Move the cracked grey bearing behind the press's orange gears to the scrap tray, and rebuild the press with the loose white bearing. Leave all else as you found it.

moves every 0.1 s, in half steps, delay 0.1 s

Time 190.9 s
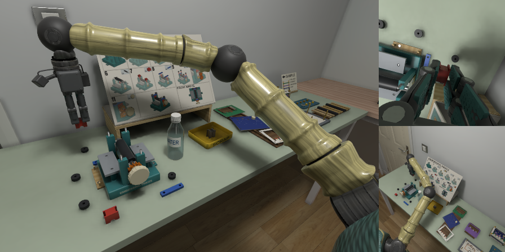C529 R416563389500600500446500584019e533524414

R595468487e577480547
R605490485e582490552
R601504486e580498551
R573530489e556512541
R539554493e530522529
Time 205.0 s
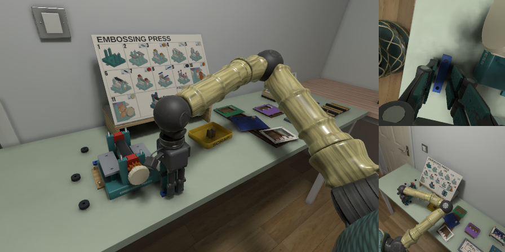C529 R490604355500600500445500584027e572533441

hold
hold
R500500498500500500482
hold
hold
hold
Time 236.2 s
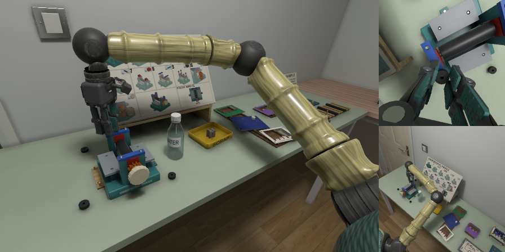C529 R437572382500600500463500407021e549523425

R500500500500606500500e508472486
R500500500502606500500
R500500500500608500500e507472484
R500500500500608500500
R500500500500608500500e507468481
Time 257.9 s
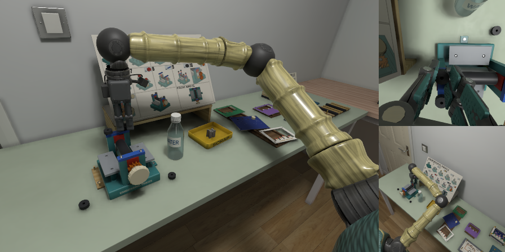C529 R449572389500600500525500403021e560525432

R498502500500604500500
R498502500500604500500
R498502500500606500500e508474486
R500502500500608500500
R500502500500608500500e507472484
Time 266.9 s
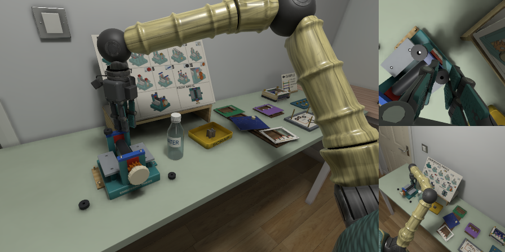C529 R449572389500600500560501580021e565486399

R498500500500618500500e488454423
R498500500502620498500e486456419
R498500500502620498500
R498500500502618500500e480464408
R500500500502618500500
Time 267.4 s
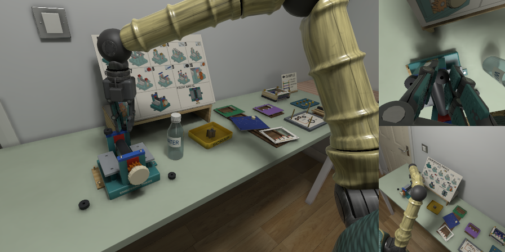C529 R449572389500600499598500481021e562475377

R500500500502618498500e472472399
R500500500502618498500
R500500500502618498500e463486397
R500500500502618498500
R500500500500612498500e461500405
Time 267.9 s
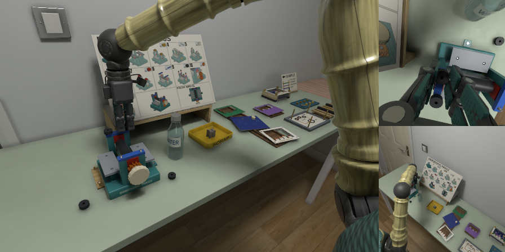C529 R449572389499600499525500403021e554469350

R500500498502568498500
R500500500502522498500
hold
R500500500500500500500
hold
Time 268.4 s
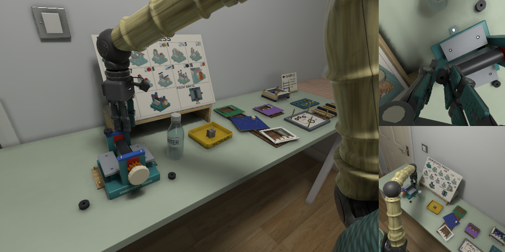C529 R449572389500600500484500401021e550470343

R500500500500498500510
hold
R500498498500488500500e499500496
R500498498500446500500
R500498498500404500500
R502500502500386500500e535502595
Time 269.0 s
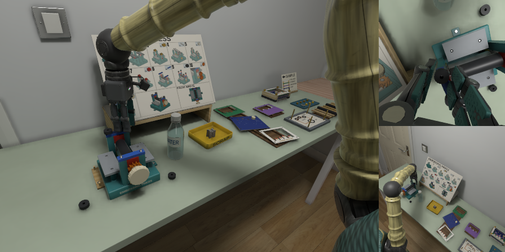C529 R449572389500600500512500401031e553470349

R500500502500382500500
R500498498500382500500e532516602
R500500498500382500500
R500500500500384500500e525528597
R500500500500384500500
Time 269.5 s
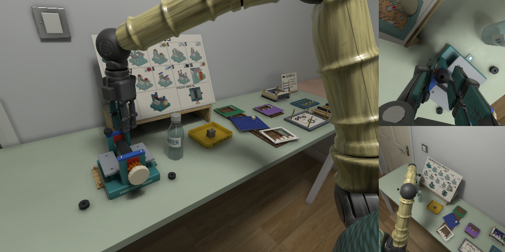C529 R449572389500600500594500467031e561474376

R500500500498382500500e518538592
R500500500498380500500e514544589
R500500500500382500500e510546581
R500500498500384500500
R502500498500382500500e504548570
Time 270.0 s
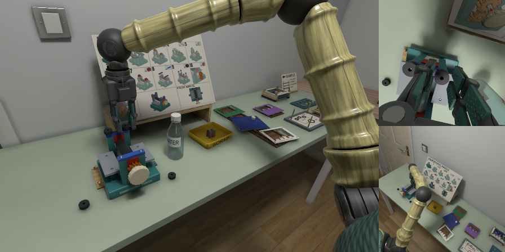C529 R449572389500600500571500571031e565486399

R500500500500384500500
R500500500500384500500e500550559
R500500498500386500500
R500500498500388500500e497548549
R500500498500390500500
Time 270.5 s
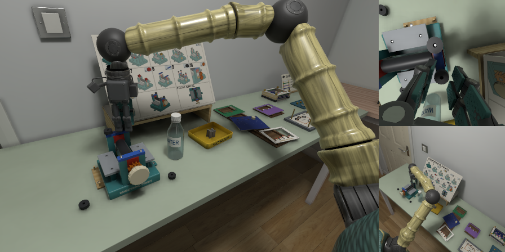C529 R449572389500600500469500595031e565499414

R500500500500390500500e495544540
R500500500500390500500
R500500500500392500500e493540532
R500500498500394500500
R502500498500394500500e495538527
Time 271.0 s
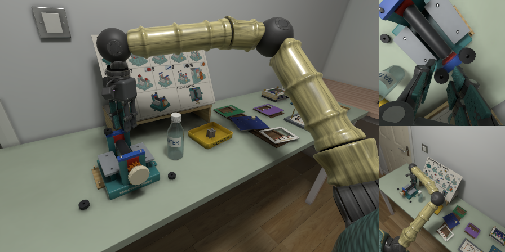C529 R449572389500600500403500522031e564509423

R500500498500392500500
R500500500500392500500e492536522
R500500498500392500500
R500500498500394500500
R500498498500394500500e493532518
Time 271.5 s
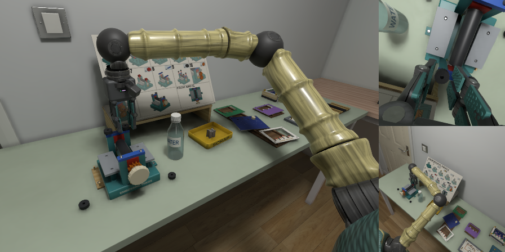C529 R449572389500600500430500429031e562518429

R500500500500392500500
R500502500500394500500
R500500498500396500500e492528514
R502500498500422500481
R500502500
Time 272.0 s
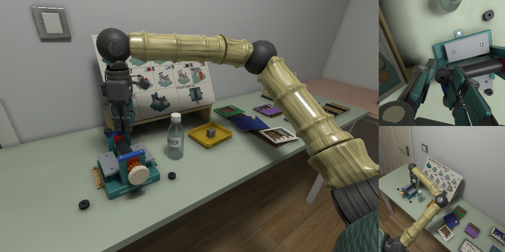C529 R449572389500600500520500402031e560526432

R500500498500520500500
R500500500500568500500e505484493
R500500500500596500500
R500500500500604500500e506474487
R500500500500606500500
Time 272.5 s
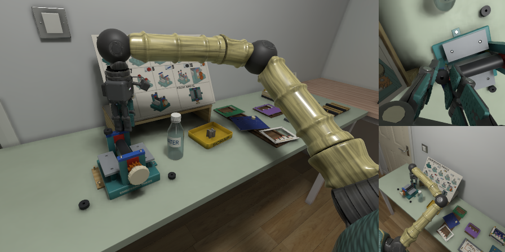C529 R449573389500600500475500403021e561521430

R500500500500606500500e505472485
R500500498500606500500
R500500498500608500500e505468481
R500500500500608500500
R500500500500608500500e506468479
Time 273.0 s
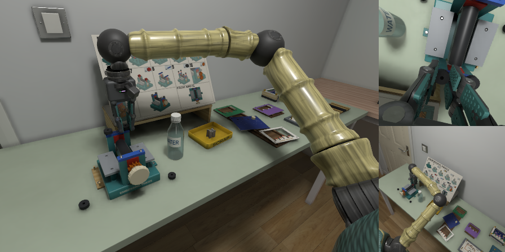C529 R449573389500600500405500470021e563513426

R500500500500608500500
R500500500500608500500e503464473
R498500498500608498500
R498500498500608498500e502460467
R500500498500610500500
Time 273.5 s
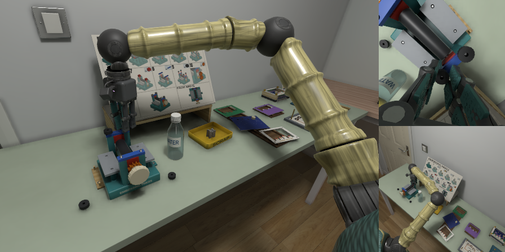C529 R449573389500600500424500565021e565503418

R500500500500612500500e503458459
R500500500500614498500
R500500498500614498500e499456451
R500500498500616500500
R500500498500618500500e495452440
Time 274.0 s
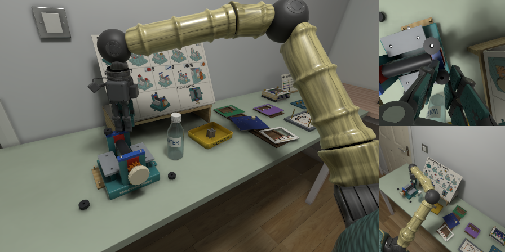C529 R449573389500600499521501598021e566490405

R500500498502618498500
R500500498502618498500e491452426
R498500498502618498500
R500500498500620498500e485458417
R500500498502618500500
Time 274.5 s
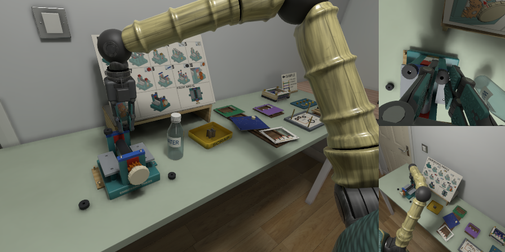C529 R449573389500600499597501523021e563478386

R500500498502616498500e480464408
R500500498502618498500
R500500498500618498500e473476403
R500500498502618498500
R500500498502618498500e464488401
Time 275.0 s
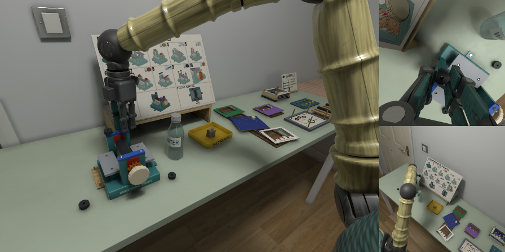C529 R449573389499600499563500422021e557470359

R498500498502618498500
R498500498500606500500
R498500498502562500500
R500500498502520500500
hold
